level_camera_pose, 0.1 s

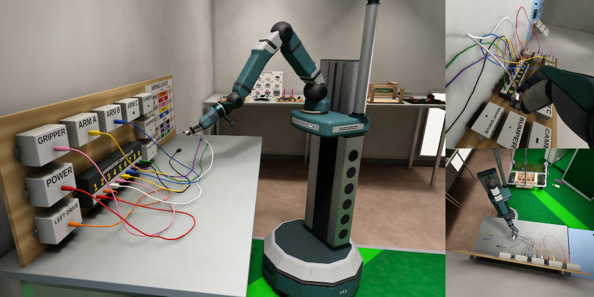R -140 328 1239, -82 53 22, -26 0 -97, 4, tips 16 33 124, 16 59 125, 7 44 64. Base. Camera 491, 0 31 95, 100 1 0
R465582560418553522474500403004t500500500i500500500m500500500 B500500500

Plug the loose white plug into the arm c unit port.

R461576551417552520477500403000t501512496i502489496
